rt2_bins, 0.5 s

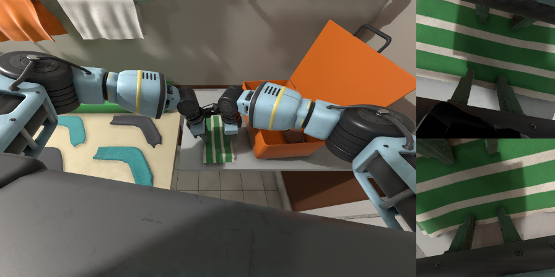R 531 -21 795, 1 -6 -100, 98 19 0, 38. L 515 74 800, 6 -29 -96, -98 -18 0, 38. Base. Head 9 57. Camera 178 11 1307, 53 9 -84, 16 -99 0

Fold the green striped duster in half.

0 128 128 127 127 128 128 156 128 127 125 128 126 128 181 128 128 128 128 128
